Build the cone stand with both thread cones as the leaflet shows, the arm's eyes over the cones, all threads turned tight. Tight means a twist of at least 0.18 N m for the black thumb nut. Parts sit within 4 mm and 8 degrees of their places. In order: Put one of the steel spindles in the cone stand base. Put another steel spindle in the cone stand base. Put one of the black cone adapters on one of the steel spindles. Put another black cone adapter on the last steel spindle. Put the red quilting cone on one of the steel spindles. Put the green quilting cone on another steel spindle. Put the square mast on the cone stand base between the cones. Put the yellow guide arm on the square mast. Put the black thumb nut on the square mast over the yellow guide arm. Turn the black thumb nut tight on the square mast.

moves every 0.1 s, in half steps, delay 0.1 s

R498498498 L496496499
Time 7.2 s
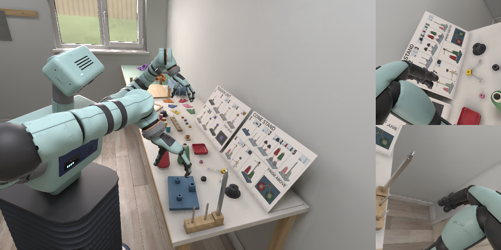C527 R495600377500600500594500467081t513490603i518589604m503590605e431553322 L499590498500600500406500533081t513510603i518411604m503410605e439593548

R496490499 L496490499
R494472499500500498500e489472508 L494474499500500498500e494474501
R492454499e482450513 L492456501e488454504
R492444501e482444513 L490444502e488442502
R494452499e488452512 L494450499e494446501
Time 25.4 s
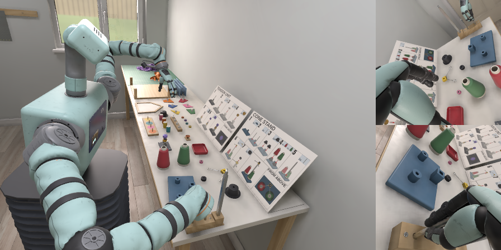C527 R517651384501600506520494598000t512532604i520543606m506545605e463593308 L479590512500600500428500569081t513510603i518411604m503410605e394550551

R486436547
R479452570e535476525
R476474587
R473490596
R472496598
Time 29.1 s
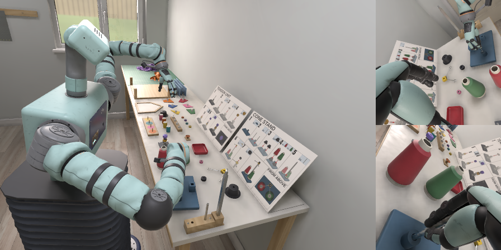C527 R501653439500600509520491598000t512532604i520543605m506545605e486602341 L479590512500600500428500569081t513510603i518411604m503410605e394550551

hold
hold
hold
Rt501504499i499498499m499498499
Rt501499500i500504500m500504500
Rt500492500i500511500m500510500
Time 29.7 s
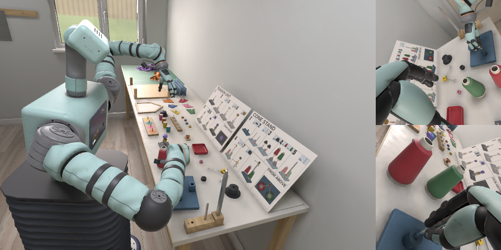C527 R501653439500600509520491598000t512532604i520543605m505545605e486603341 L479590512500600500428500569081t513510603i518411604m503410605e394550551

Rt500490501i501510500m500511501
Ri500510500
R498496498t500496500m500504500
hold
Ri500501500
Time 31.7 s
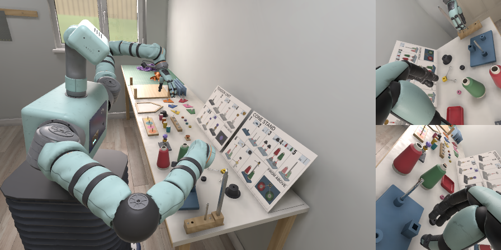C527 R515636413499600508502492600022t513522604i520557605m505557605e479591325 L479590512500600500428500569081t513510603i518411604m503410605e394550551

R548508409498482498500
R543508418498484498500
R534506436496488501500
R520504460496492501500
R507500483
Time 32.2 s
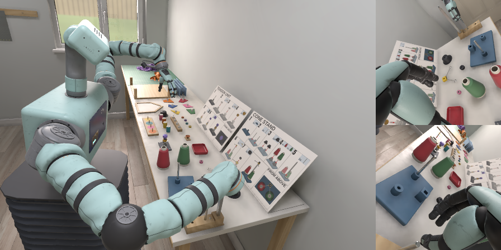C527 R528638390499600507486493599022t513522604i520557605m505557605e476593321 L479590512500600500428500569081t513510603i518411604m503410605e394550551

hold
hold
hold
R496516501t500502500i500498500m500499500
R496536503t501507499i499496499m500497499
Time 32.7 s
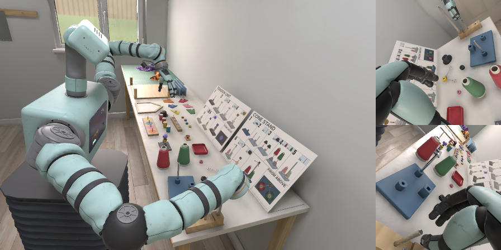C527 R529639388499600506485494599022t513522604i520557605m505557605e476594321 L479590512500600500428500569081t513510603i518411604m503410605e394550551

R496546501t500502500i500498500m500499500
R498550500t500499500i500501500
R498550500
R498544498i500501500
R498532498
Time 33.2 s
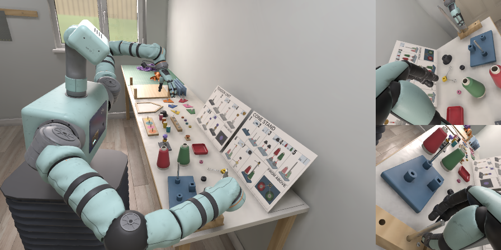C527 R528653389499600506485494599019t513524604i520556605m505556605e476602323 L479590512500600500428500569081t513510603i518411604m503410605e394550551

R498520498
hold
R498498500
hold
hold
Rt500502500i500498500m500498500
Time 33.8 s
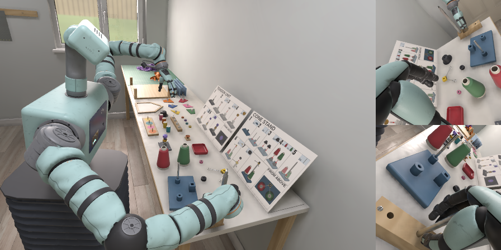C527 R528657388499600506485494599020t513524604i520556605m505556605e476603323 L479590512500600500428500569081t513510603i518411604m503410605e394550551

Rt500504500i500495500m500495500
hold
Rt500503500i500495500m500495500
Rt500503500i500495500m500495500
Rt500503500i500495500m500495500
Rt500503500i500495500m500495500
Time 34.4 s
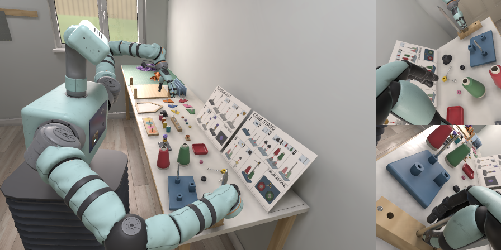C527 R528657388499600506485494599009t513528604i520549605m505549605e476603323 L479590512500600500428500569081t513510603i518411604m503410605e394550551

Rt500503500i500494500m500495500
Rt500504500m500496500
Rt500502499i499498499m500499499
Rt500506498i498498498m500498498
Ri499498498
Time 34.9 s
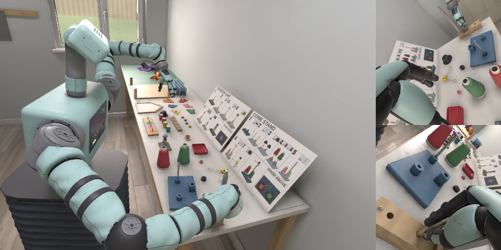C527 R528657388499600506485494599001t513530604i520543606m506544605e476603323 L479590512500600500428500569081t513510603i518411604m503410605e394550551

Rt501507498i500497499m500497499
R498486500i500499500e500488498
R496472501
R496450499
R494432501i499497499
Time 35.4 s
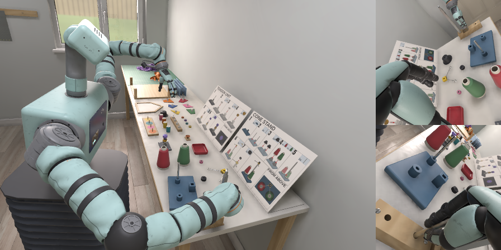C527 R528653389499600506485494599000t513531604i520543606m506543605e476600322 L479590512500600500428500569081t513510603i518411604m503410605e394550551

R476430524
R453444548m499497499
R440468563t500507498i499496498
R433490570m499496498
R429504575502500500500e510500511
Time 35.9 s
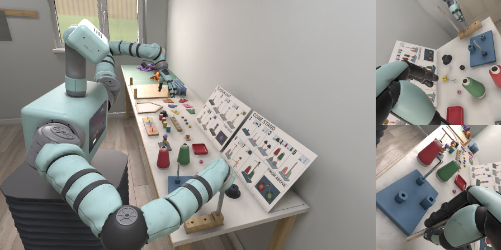C527 R520640398499600505485495599000t513531604i520543606m505543605e476594321 L479590512500600500428500569081t513510603i518411604m503410605e394550551

R433512570t501507498
R448522551
R467526532
R484516515
hold
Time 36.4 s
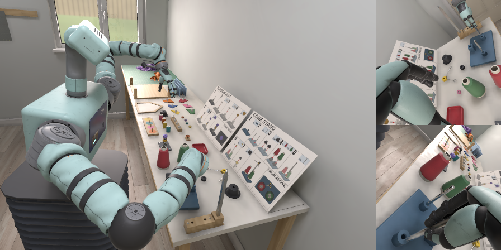C527 R505645414500600506485494599000t513532604i520543605m505543605e478596324 L479590512500600500428500569081t513510603i518411604m503410605e394550551

R498498498
hold
hold
R498500500
R496504501
R496506501
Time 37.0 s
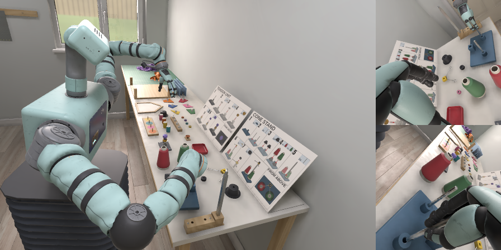C527 R504646415499600506485494599000t513532604i520543605m505543605e479597325 L479590512500600500428500569081t513510603i518411604m503410605e394550551

R498506500
R498508498
R498510498
R497514496502500498500
R497518496504500497500
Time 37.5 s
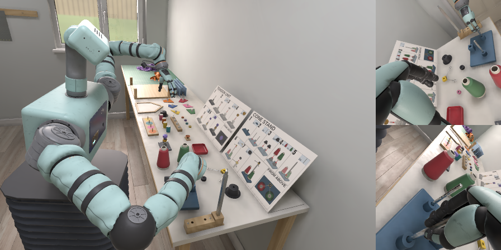C527 R504649415499600506485494599000t513532604i520543605m505543605e478599325 L479590512500600500428500569081t513510603i518411604m503410605e394550551

R497518496504500499500
R497514496
R498506498
hold
hold
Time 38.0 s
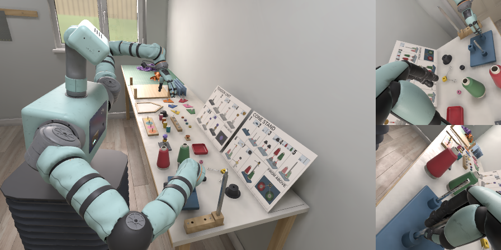C527 R504653415500600508485492598000t513532604i520543605m505543605e477602324 L479590512500600500428500569081t513510603i518411604m503410605e394550551

R498498498
hold
Li501500500m501500500
Li502500500
Lm502500500
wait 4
Rm500497499 L496506515500492500500t500498501i500505501m500503500
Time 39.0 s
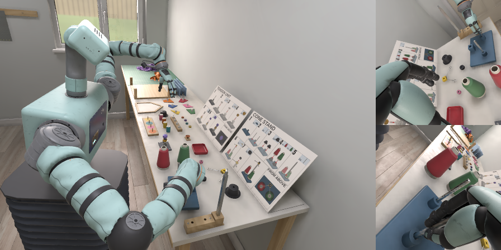C527 R504653415500600508485492598000t513532604i520543605m505543605e477602324 L479590512500600500428500569081t513510603i520411604m506410605e394550551

R498496498t501502499i499500500m500501500 L493516534500482500500t500492501i500508501m500508500
Rt500496500i500508500m501509500 L492526548500472500500t500490501m500510500
R498494500t500491500i501512500m500513500 L492532560502466500500t500496501i500505500m500505500e468500489
R500484500t500491500i500511499m500513500 L491534564502464500500t500498500m500504500e472502490
R500472498t500494501i500508500m500507501 L492534564500464500500t500499500m500502500
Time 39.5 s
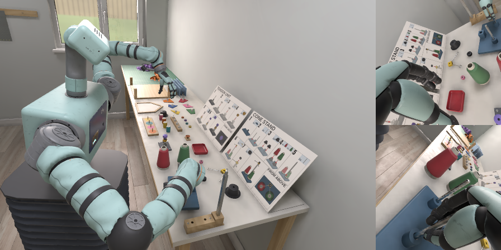C527 R504653415500600508485492598009t513528604i520549605m505550605e477602324 L478596523500600500416500553071t513503604i520420605m506419605e387549548

R498452498i500503500 L492534564502464500500
R497434494500502500500i500501500 L491534564502462500500t500499499
R491428473500510500500 L491534564502462500500t500496501i500503500m500503500
R484430450500518502500 L492534564502464500500t500499500i501500500m499500500
R476436431498526502500 L490532562502464500500m500499500
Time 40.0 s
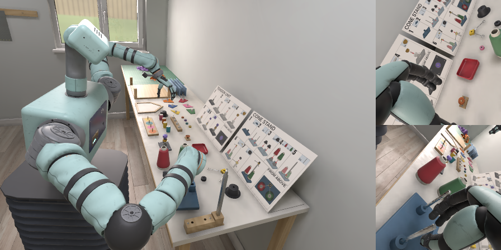C527 R503637411501600508490492599022t513522605i520557605m505557606e474590318 L476608543500600500401500517064t513500605i520423605m505423605e383546544

R474442417498530502500 L490532562502464500500i500499500m500499500
R473446413498530502500m500500499 L492534564502464500500
R473446413496530503500 L492534564502462500500
R473446413497532505500 L493534566502462500500
R474446415497532505500 L493536566502464500500
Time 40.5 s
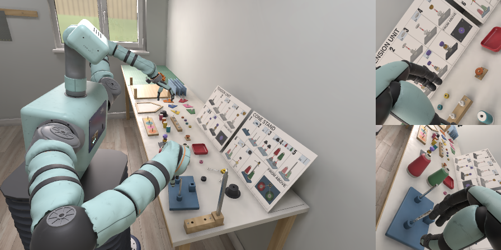C527 R497623390502600506516494599022t513522605i520557605m505557605e456577303 L474617560500600500401500485066t513500605i520422605m505421605e386542543

R474446415496532503500 L493536566502464500500
R473446413496532503500 L493534566502462500500
R473446413496532503500 L491534566500462500500e550492508
R473446413496532503500 L493534566500464500500e547504512
R473446413498532502500 L493534568502464500500e541512517
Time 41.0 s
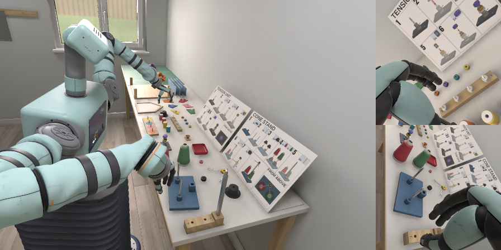C527 R489607364501600502548497587022t513522605i520557605m505557605e418555299 L472629580500600499414499449066t513500605i520422605m505421605e401540546

R476446417498530502500e409468523 L493534568502462500500
R478456431496524503500 L493532568502462500500
R484468450498518502500 L493534568502462500500
R493482471498510502500 L493534568502462500500
L495534566502464500500
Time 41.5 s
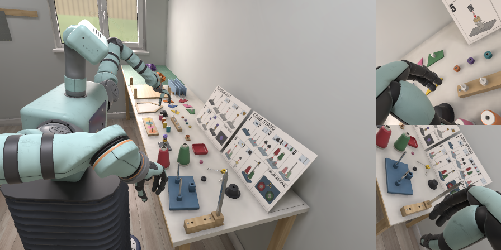C527 R484596347501600501566499575022t513522605i520557605m505557605e402549304 L471638597500600499434499425066t513500605i520422605m505421605e407546552

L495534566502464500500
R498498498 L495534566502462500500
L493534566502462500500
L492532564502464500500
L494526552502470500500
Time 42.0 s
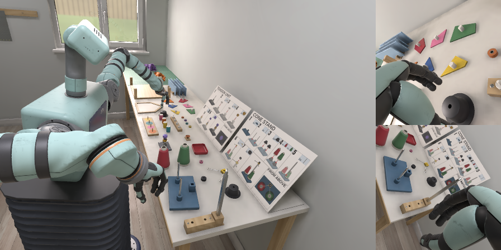C527 R484596346500600500567500574022t513522605i520557605m505557605e401549304 L469650617500600499467499405066t513500605i520422605m505421605e414563559

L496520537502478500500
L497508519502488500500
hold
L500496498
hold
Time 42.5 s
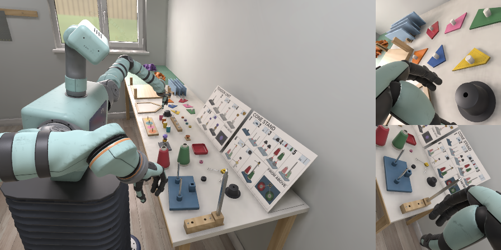C527 R484596346500600500567500574022t513522605i520557605m505557605e401549304 L468653624500600500480500402066t513500605i520422605m505421605e416568561

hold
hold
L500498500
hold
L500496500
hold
